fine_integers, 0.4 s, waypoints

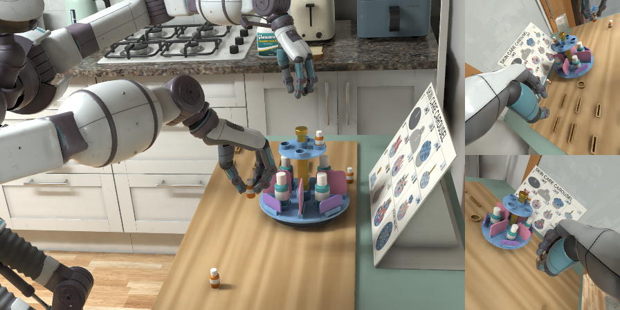R 747 -174 177, 6 2 -100, 96 27 6, 10, tips 22 41 153, 34 71 154, 9 73 154. L 812 308 216, 0 0 -100, -70 72 0, 24, tips 22 -36 153, 34 -80 155, 9 -80 154. Base. Camera 963 -1377 821, -18 89 -42, 98 16 -8
74664,-17403,17672,18690,24799,807,1048,2161,4139,15287,3350,7150,15427,864,7306,15436,81209,30751,21593,-11786,29108,-42,2370,2152,-3575,15330,3365,-7961,15460,850,-8010,15434,0,0,0

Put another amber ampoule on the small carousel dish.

82106,-6164,23868,19627,23860,1056,0,2178,4818,15101,3294,6889,15339,846,6934,15276,81163,30811,21548,-11788,29112,-56,2413,2155,-3584,15330,3362,-7957,15462,848,-8013,15430,-1,13,-1
